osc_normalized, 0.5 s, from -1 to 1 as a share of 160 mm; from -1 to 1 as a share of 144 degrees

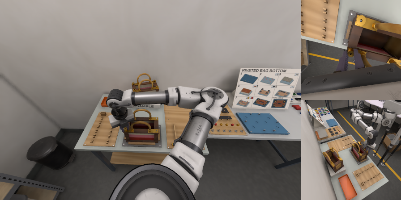R 551 154 147, 0 1 -100, 48 -88 0, 18. Base. Camera 252 3 665, 72 3 -70, 4 -100 0

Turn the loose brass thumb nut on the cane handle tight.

[0.002, -0.001, -0.007, -0.001, 0.004, -0.415, 0.82, 0.000, 0.000, 0.000]
